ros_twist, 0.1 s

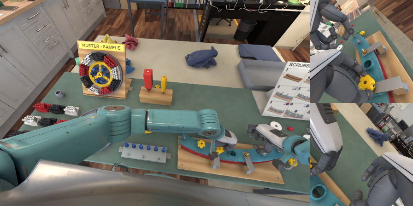R 321 -350 143, 0 0 -100, 99 17 0, 13, tips 17 27 106, 17 67 108, 7 44 74. L 295 -238 96, -11 -3 -99, -27 96 0, 20, tips 15 -29 124, 24 -65 126, 6 -62 124. Base. Camera 102 10 650, 57 8 -82, 14 -99 0

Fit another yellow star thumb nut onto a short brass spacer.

right_twist: {linear: {x: 0.000, y: 0.000, z: 0.000}, angular: {x: 0.00, y: 0.00, z: 0.00}}
right_gripper: {position: 0.013}
right_thumb: {thumb_x: 0.000, thumb_y: 0.000, thumb_z: 0.000}
right_index: {index_x: 0.000, index_y: 0.000, index_z: 0.000}
right_middle: {middle_x: 0.000, middle_y: 0.000, middle_z: 0.000}
left_twist: {linear: {x: 0.008, y: 0.009, z: -0.001}, angular: {x: 0.00, y: 0.00, z: 0.00}}
left_gripper: {position: 0.004}
left_thumb: {thumb_x: 0.000, thumb_y: 0.000, thumb_z: 0.000}
left_index: {index_x: 0.000, index_y: 0.000, index_z: 0.000}
left_middle: {middle_x: 0.000, middle_y: 0.000, middle_z: 0.000}
cmd_vel: {linear: {x: 0.000, y: 0.000}, angular: {z: 0.00}}
